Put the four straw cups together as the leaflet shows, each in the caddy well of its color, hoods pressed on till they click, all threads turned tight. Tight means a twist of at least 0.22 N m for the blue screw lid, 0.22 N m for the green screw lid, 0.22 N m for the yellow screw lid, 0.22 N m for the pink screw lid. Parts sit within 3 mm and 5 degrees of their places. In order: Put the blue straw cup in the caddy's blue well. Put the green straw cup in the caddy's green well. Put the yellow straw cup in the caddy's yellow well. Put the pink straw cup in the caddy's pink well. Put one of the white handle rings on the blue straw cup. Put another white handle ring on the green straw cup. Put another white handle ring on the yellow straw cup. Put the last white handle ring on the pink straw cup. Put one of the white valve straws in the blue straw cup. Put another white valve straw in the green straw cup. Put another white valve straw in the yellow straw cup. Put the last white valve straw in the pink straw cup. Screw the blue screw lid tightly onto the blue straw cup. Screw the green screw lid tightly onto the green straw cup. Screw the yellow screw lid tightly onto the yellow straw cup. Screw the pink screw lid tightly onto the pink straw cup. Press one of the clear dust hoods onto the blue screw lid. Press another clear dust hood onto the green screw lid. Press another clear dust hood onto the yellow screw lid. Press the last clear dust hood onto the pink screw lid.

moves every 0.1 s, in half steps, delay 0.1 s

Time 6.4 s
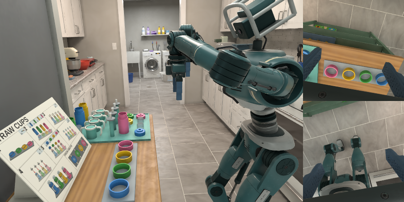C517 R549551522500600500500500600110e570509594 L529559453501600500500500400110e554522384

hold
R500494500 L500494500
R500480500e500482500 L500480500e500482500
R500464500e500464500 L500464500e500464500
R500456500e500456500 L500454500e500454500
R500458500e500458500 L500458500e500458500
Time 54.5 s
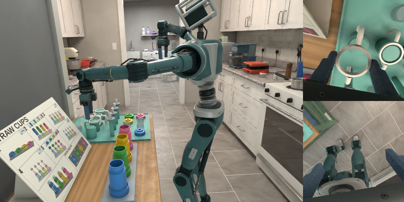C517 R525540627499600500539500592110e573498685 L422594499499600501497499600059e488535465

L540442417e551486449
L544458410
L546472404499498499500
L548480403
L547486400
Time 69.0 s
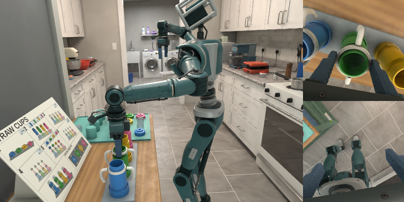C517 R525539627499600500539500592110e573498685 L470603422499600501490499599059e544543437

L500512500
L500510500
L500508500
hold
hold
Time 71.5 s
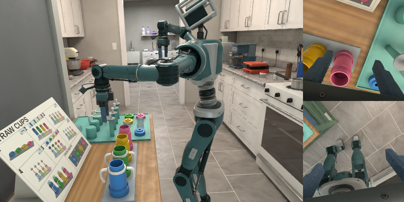C517 R525539627499600500539500592110e573498685 L449589473500600500492500600072e518534442

L455510603500502500500
L454510604e422478556
L457512604501502501500e422478562
L455510603501502501500e430478566
L458512603
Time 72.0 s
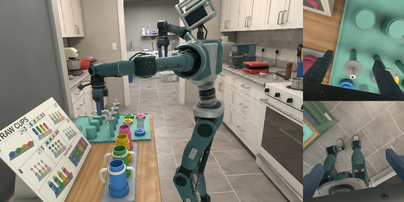C517 R525539627499600500539500592110e573498685 L436593504500600501494499600072e497528456

L457512604501502501500
L457516604
L458520603500502500500
L459528598500502500500
L461538594
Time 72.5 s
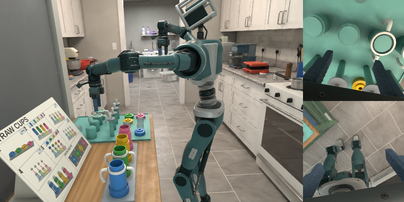C517 R525539627499600500539500592110e573498685 L425597531501600500495500600072e480527478

L469546569501502501500
L481548545
L491532519
L497512506
hold
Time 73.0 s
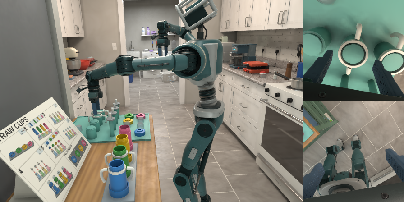C517 R525540627499600500539500592110e573498685 L419607545501600501496499600072e473533496

hold
L500510497
L500520497
L501526499
L500526500
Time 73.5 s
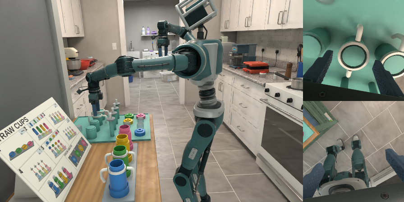C517 R525539627499600500539500592110e573498685 L419610545500600501496499600072e473534496

L500524500
L500516500
L500508500
hold
hold
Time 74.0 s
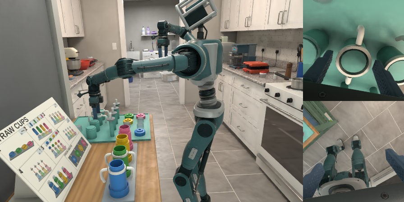C517 R525539627499600500539500592110e573498685 L419614545500600501496499600072e473537497

hold
L500500500500500500472
hold
hold
hold
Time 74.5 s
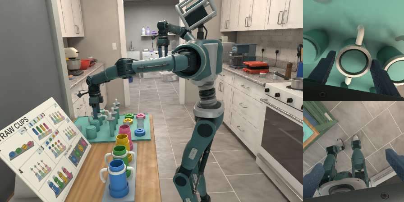C517 R525539627499600500539500592110e573498685 L419614545500600501496499600060e473537497

hold
hold
hold
hold
L500468500
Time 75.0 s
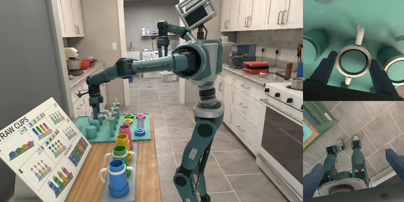C517 R525539627499600500539500592110e573498685 L419614545500600501496499600059e473537497

L500434500
L503406497
L507398490
L514398472e512446465
L525410452e521454447
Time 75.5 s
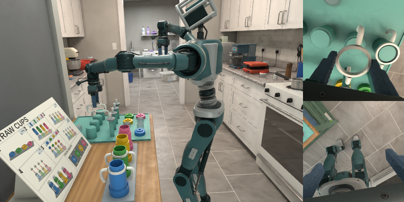C517 R525540627499600500539500592110e573498685 L420594543500600501496499600059e474529492

L535426432
L540444417500498500500
L546464407
L549478404
L550490403499498499500
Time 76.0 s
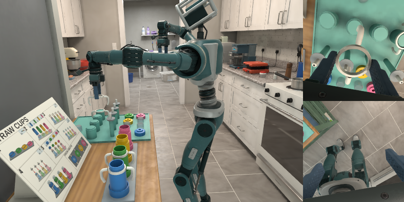C517 R525540627499600500539500592110e573498685 L431578523499600501496499600059e484521472

L550496403
L550500400
L550500400501498499500
L552502401
L550502403499498499500
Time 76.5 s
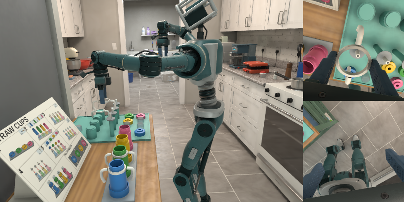C517 R525539627499600500539501592110e573498685 L444577496499600502494498600059e502527452

L550500403499498499500
L552500401
L552506401500498500500e581544471
L552512401
L550520403499498499500
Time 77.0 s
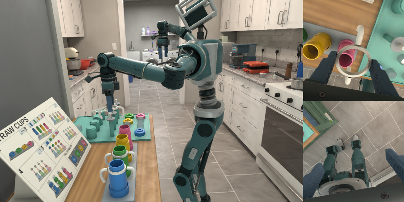C517 R525540627499600500539501592110e573498685 L457578470499600502493498600059e523537440

L548530406
L544550416499498499500
L538566429e558522496
L525572452e538520500
L512564475
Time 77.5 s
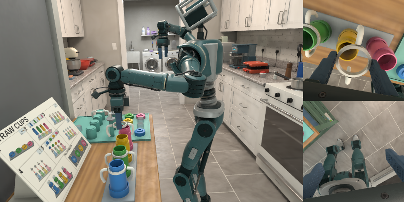C517 R525540627499600500539500592110e573498685 L468588449500600501492499600059e542545437

L504538493
L501514499
hold
hold
hold
